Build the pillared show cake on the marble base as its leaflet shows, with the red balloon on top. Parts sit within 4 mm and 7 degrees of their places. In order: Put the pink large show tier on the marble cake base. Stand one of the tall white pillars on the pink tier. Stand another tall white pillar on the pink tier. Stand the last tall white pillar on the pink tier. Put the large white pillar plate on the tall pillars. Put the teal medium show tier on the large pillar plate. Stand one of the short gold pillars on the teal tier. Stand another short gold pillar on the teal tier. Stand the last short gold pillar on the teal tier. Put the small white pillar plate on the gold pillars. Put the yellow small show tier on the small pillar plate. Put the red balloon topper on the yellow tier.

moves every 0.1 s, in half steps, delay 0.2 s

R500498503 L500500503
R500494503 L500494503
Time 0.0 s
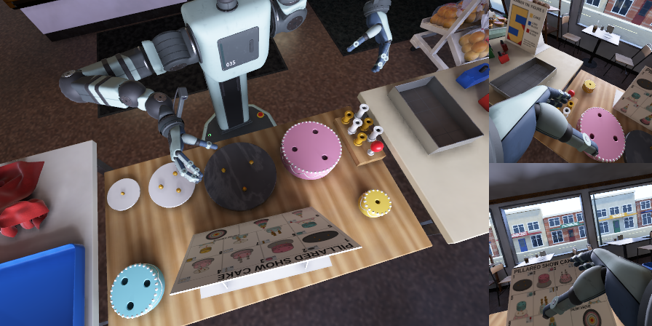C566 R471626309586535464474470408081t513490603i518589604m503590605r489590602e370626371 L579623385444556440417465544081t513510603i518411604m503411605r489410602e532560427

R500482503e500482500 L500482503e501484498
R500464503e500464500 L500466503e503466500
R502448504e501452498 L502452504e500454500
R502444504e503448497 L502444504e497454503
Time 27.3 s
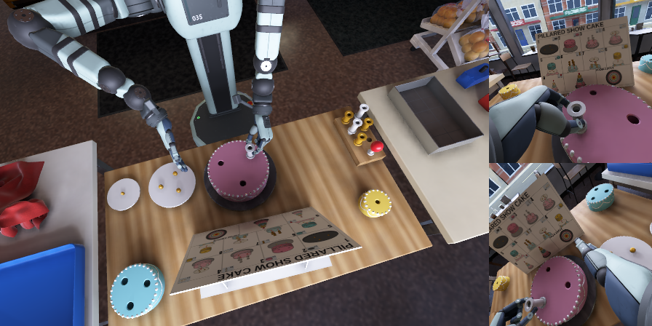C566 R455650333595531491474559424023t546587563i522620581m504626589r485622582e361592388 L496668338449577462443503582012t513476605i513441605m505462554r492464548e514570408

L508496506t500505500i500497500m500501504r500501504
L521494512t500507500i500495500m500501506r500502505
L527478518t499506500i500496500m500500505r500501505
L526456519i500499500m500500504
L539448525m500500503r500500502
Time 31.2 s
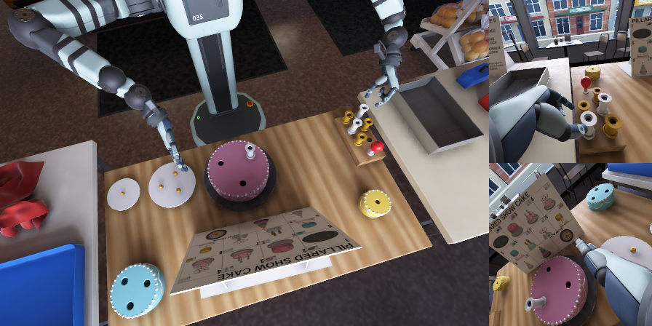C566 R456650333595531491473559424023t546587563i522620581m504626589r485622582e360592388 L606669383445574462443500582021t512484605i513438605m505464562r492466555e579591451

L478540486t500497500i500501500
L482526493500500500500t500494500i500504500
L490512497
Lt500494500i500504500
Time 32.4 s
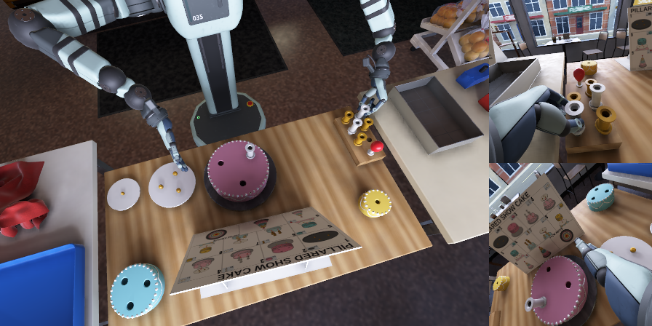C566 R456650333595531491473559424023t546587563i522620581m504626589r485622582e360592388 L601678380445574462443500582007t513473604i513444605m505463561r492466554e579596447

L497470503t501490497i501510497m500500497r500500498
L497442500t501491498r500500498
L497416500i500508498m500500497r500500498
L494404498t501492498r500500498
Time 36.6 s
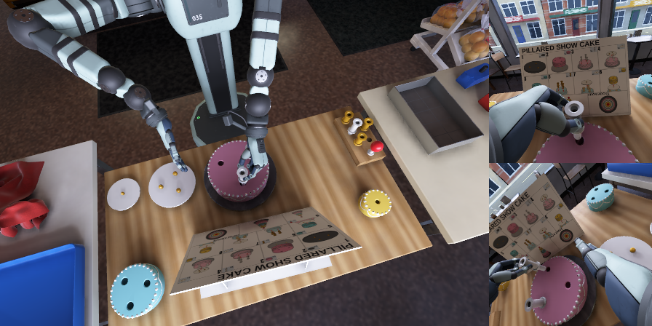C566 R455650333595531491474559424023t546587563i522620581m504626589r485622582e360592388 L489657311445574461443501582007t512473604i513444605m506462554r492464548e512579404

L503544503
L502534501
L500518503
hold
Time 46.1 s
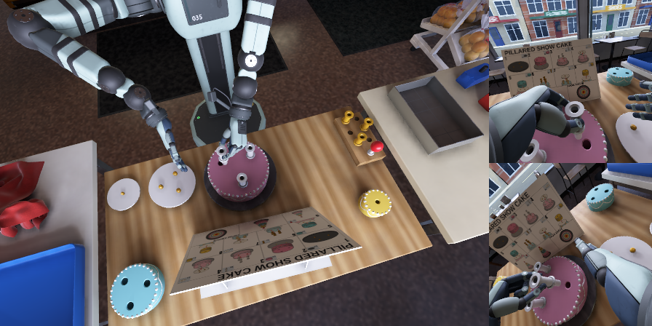C566 R455650333595531491474559424023t546587563i522620581m504626589r485622582e360592388 L473654328439574473459500591007t513474604i513445605m506463554r492464548e511568410

hold
hold
hold
hold
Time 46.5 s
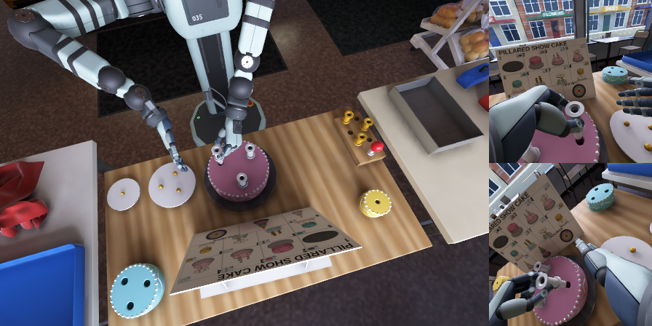C566 R455650333595531491474559424023t546587563i522620581m504626589r485622582e361592388 L471655329438574474461500592007t513474604i513445605m506463554r492464548e512569409

L503498503
hold
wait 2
L498516509498500499500
L494536510495500496500
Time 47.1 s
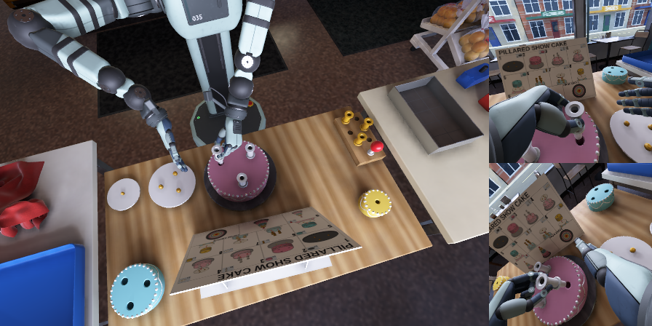C566 R455650333595531491474559424023t546587563i522620581m504626589r485622582e360592388 L471655329438574474461500592007t513474604i513445605m506463554r492464548e512568409

L495548509
L499548504e508542478
L502544504e522544480
L503534503e517536486
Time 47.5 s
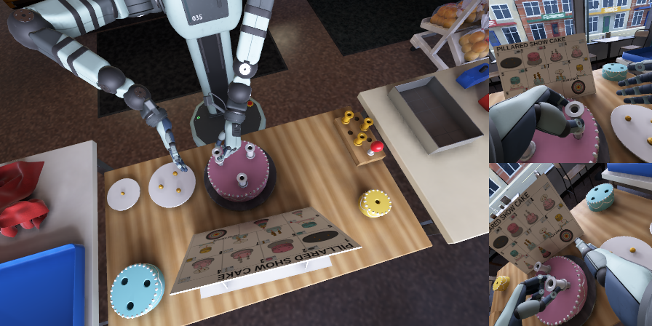C566 R455650333595531491474559424023t546587563i522620581m504626589r485622582e361592388 L470664330440575473461502592007t513474604i513445605m506463554r492464548e511574406

L502520501
hold
hold
hold
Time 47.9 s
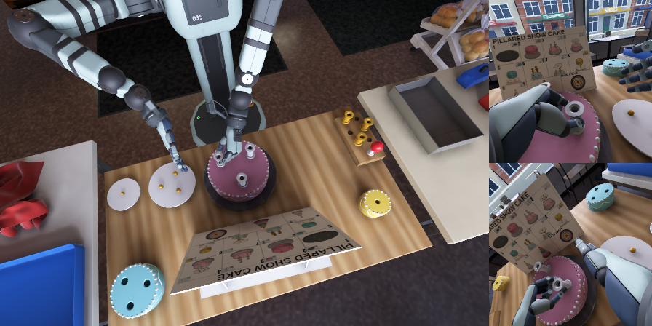C566 R456650333595531491474559424023t546587563i522620581m504626589r485622582e360592388 L470668330439575472461502592007t513474604i513445605m506463554r492464548e514579404

Lt500495499i500505499
Lt500498500i500502500
Lt500501500i500499500
hold
Lt500501500i500499500
Lt500501500i500499500
Lt500502500i500498500
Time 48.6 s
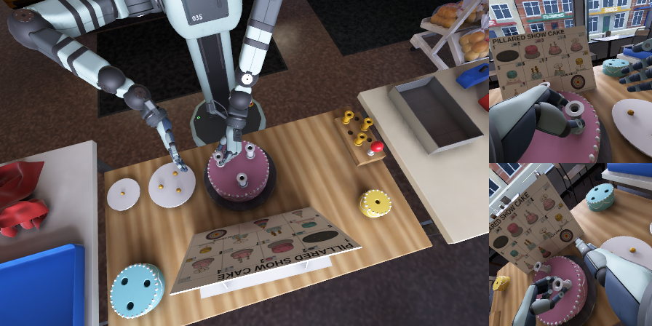C566 R455650333595531491474559424023t546587563i522620581m504626589r485622582e361592388 L470669330439575473461502592010t513475605i513443605m506463554r492464548e513579404

hold
Lt500503500m500500502r500501502
Li500501500m500500505r500501504
L505498504t500503500i499500500m500501506r500501505
L515496507t500505500i500496500m499500505r500501504
L525490511m499500503r500501503
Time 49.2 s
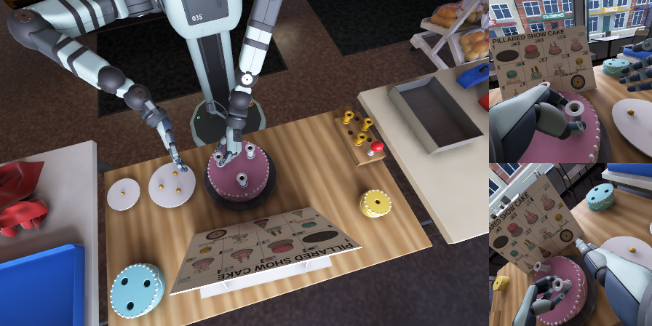C566 R455650333595531491474559424023t546587563i522620581m504626589r485622582e360592388 L470669330439575473461502592014t513479605i513442605m506463558r492465551e513579404

L528470513r500500502
L527450515m500500501
L524446512
L517458511
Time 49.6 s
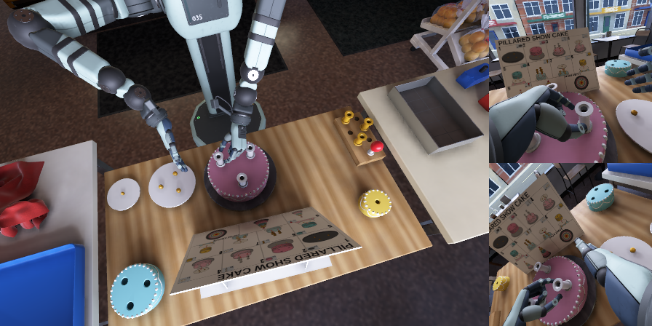C566 R456650333595531491474559424023t546587563i522620581m504626589r485622582e360592388 L475663332440575472461502592020t513483605i513438605m505463562r492466555e517574407

L509476508
hold
hold
hold
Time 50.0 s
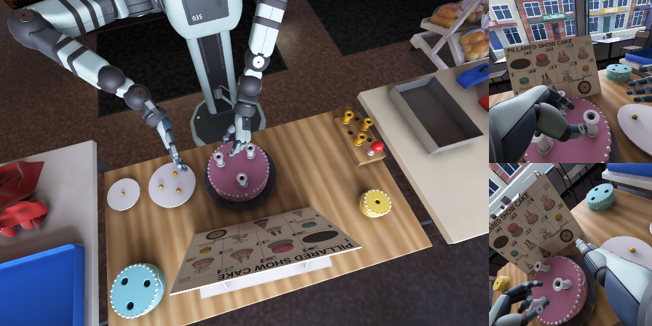C566 R455650333595531491474559424023t546587563i522620581m504626589r485622582e360592388 L478658333440575473461502592020t513483605i513437605m505464562r492466555e519569409

hold
Lt513495500i500493500m500500504r500500501
Lt533479494i501473497m499491527r500501513
Lt542461481i504456487m498455543r497479540
Lt530449468i508455478m499418524r494436539
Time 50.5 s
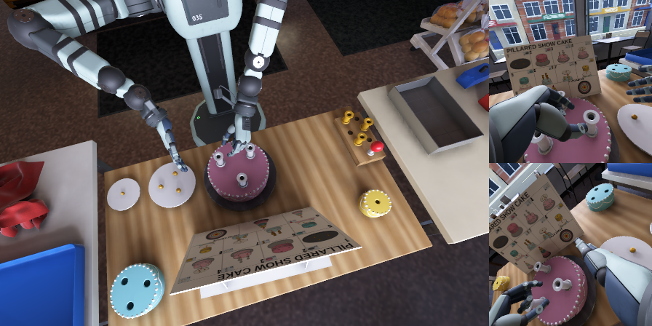C566 R455650333595531491474559424023t546587563i522620581m504626589r485622582e360592388 L478658333440575473461502592020t521481605i513433605m505464565r492466556e519569409

Lt501448462i507474484m500419494r494418514
Lt492467474i505489491r497438489
Lt488483488i503494494
Lt494495497r500491492
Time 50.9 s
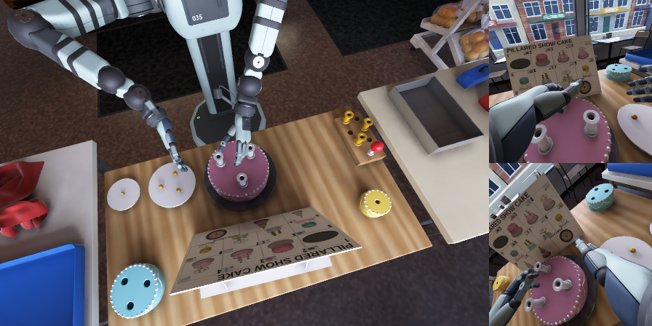C566 R455650333595531491474559424023t546587563i522620581m504626589r485622582e360592388 L478658333440575473461502592030t560430574i520386588m503388600r486409601e519569409

Lt495498500i501496497m500498498r500494494 B500500499
Lm500499498 B503498490
Lm500499498 B508494473
Lm500499498 B514490455
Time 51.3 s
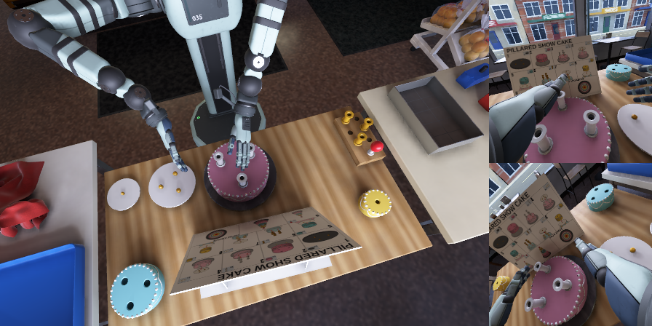C566 R455650333595531491473559424023t546587563i522620581m504626589r485622582e360592388 L477658333439575473461502592026t547413562i523379581m504371586r485379583e518569408

Li500500499m500499498 B517487443
B519485438
Li500500499 B518486439
Li500500501 B516488448
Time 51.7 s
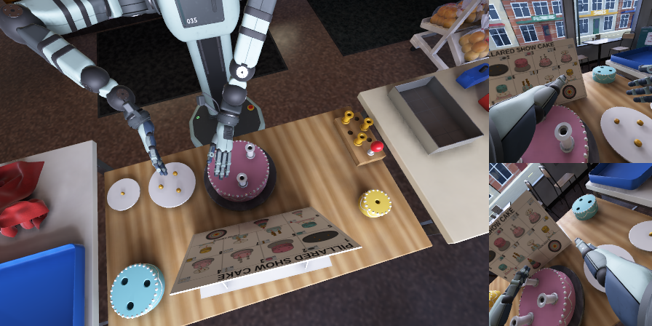C566 R438650328593531481465559427023t546587563i522620581m504626589r485622582e349592393 L460658326437575480472502596024t546413563i522379582m504373588r485378582e509569397

Li500500501 B511492463
B505496483
Li500500499
Li500499498
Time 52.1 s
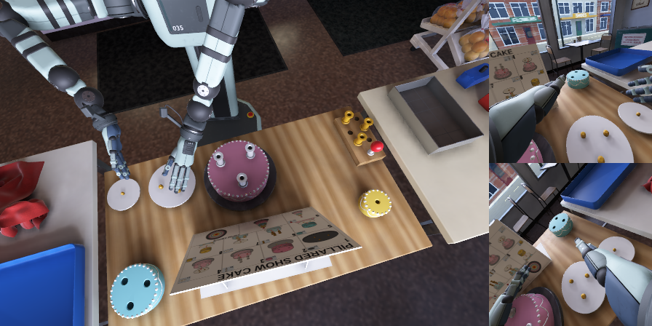C566 R411650324589531466454559434023t546587563i522620581m504626589r485622582e334592403 L432658319435575490487502599024t546413563i523379581m504374589r485378582e493569381

hold
Li500499499
hold
Li500499498
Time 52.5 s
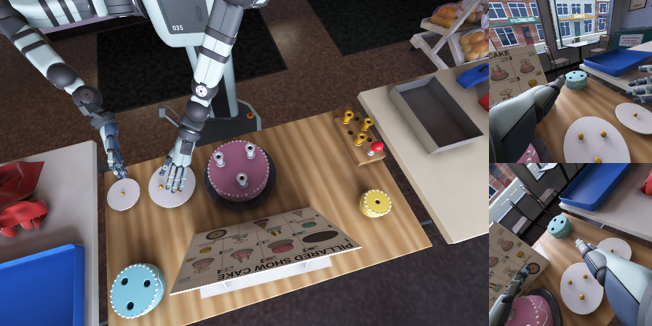C566 R411649325589531466454559434023t546587563i522620581m504626589r485622582e334592403 L433658319434575490487502599024t546413563i522380583m504374589r485378582e493569381

Li500498498
hold
Li500499498
L502498501i500499498
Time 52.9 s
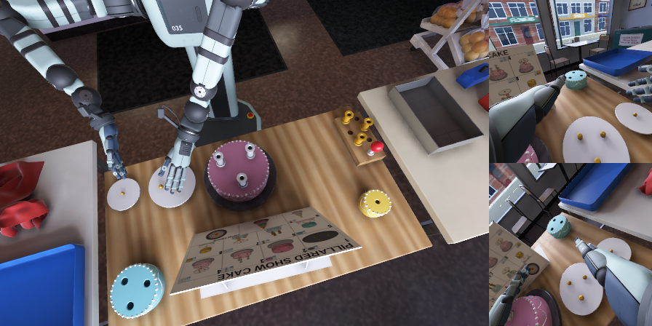C566 R411650325589531466454559434023t546587563i522620581m504626589r485622582e334592403 L432658319434575490487502599024t546413563i522380582m504374589r485378582e493569381

R500502500502498501500 L500500503503494503500
R500510494507492501500 L502504507509484511500i500499499
R501516490513488503500 L504508508516474516500i500498498
R500520487515486504500 L505510507519470518500i500499498
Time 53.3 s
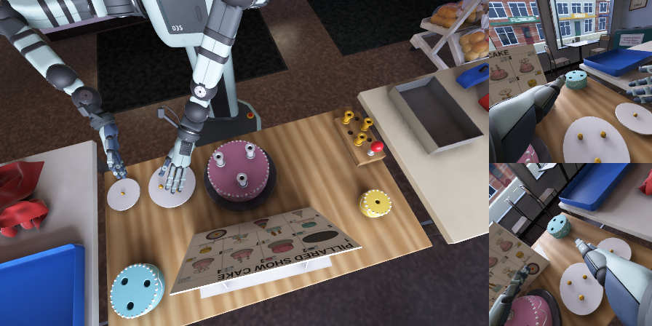C566 R411650324589532468455560434023t546587563i522620581m504626589r485622582e335592402 L432658319434574489484500599024t546413563i522380583m504374589r485378582e493569381

R500520487515486504500 L504510508519470518500i500498498
R499522489515486504500 L502510510519472518500
R499520489515486504500 L502508510519472518500i500499498
R499520489515486504500 L502510510519470518500i500499498
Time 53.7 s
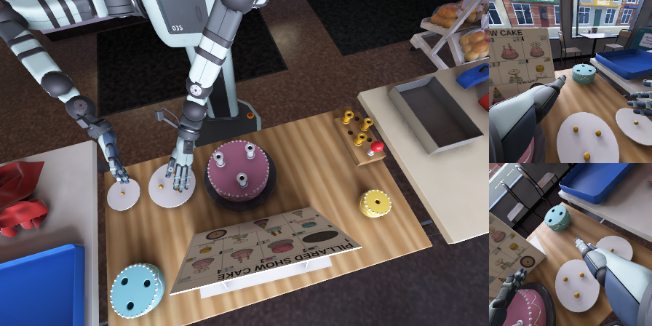C566 R411655322591537481460566436023t546587563i522620581m504626589r485622582e338591398 L433660320427567484465484592024t546413563i522380582m504373589r485378582e494571380

R500520487513484503500 L501510508519470518500
R500520487513484503500 L501510508517470517500i500499499
R499520486515486504500 L504508508517470517500i501498498
R500520487515486504500 L502508510519470518500
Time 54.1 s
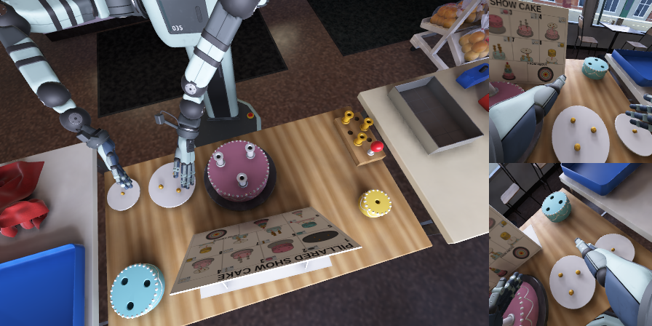C566 R410659320591540493464570439023t546587563i522620581m504626589r485622582e342590394 L432662322423560478452468582024t546413563i522380583m504373589r485378582e494573379

R500522487515486504500 L502508510517470520500i500498498
R500522487515486504500 L501510508517470520500
R499520489515486504500 L501510508519472518500
R499520489513486503500 L501508508519472518500
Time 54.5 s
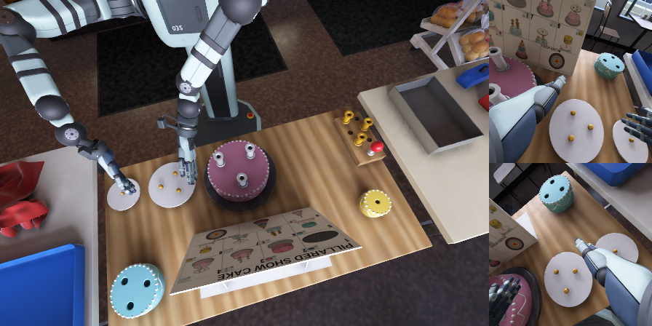C566 R410665317590542509469577444023t546587563i522620581m504626589r485622582e350591386 L432664323422553467440449562025t546413563i522378580m504373588r485378582e495576378

R501516490512488502500 L502508510519470518500i500501500
R501510496506492502500 L501508508517470517500
L499508510519470518500i500501501
R502498501502500501500 L499508510519470518500
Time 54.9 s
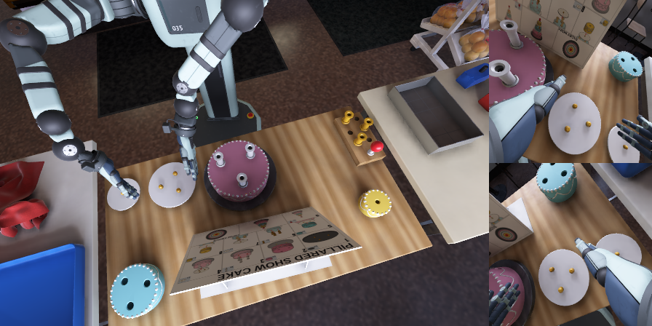C566 R409669314588543521473581448023t546587563i522620581m504626589r485622582e357594381 L433666324423548458437434541024t546413563i522379581m504373588r485378582e495578376

L501508508517472517500
R503498503500500500500 L501508508517474517500
L502506507514478514500
hold
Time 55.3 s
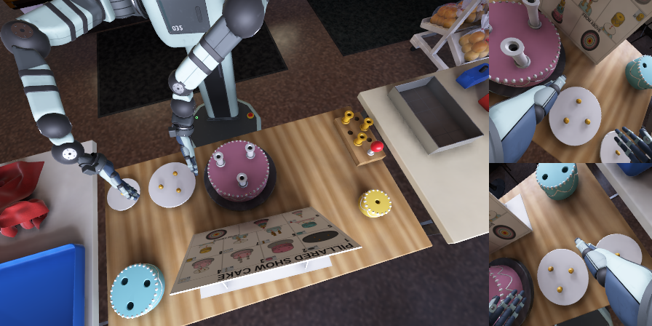C566 R409669314588543522473582449023t546587563i522620581m504626589r485622582e358594381 L432667325426545449439423521024t546413563i522379581m504373588r485378582e496581375

L502500504
hold
hold
L502498501
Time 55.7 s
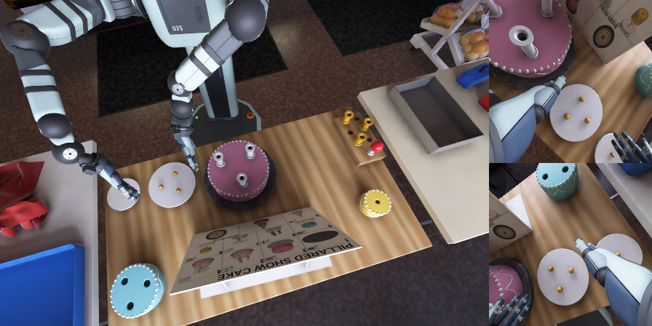C566 R409669314588543522473581449023t546587563i522620581m504626589r485622582e358594381 L432668325429543445443419510024t546413563i522379581m504373588r485378582e497582375

hold
R503498503 Lm500498497
R506498502
hold
R503498503
hold
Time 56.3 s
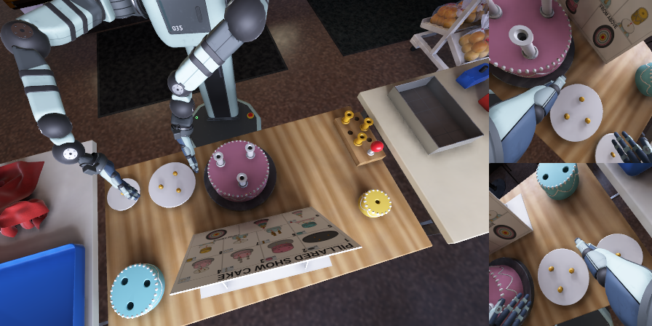C566 R410669314588543522473581449023t546587563i522620581m504626589r485622582e358594381 L432668325429543445443419510024t546413563i522379581m504373588r485378582e497582375

R500500503 L502500501
R506516505 L500516500
R514536509 L498536499
R515546510 L498546499
R512546507 L498544499
